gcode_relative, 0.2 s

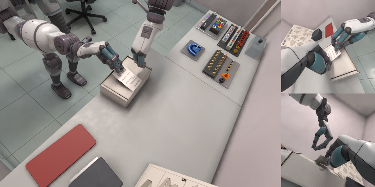R 665 -118 954, 90 8 -42, 42 4 91, 0, tips 21 50 153, 29 66 154, 5 68 154. L 726 -40 982, 11 12 -99, -23 97 9, 0, tips 21 -50 153, 30 -65 155, 6 -63 154. Base. Camera 926 -480 1498, -18 50 -85, 80 58 18

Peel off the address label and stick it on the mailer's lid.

T1 G91 G1 X-0.2 Y0.4 Z-0.2 A-0.1 B0.0 C1.4 S0.0
T2 G91 G1 X0.2 Y-28.5 Z-11.0 A0.1 B-0.2 C0.8 S0.0
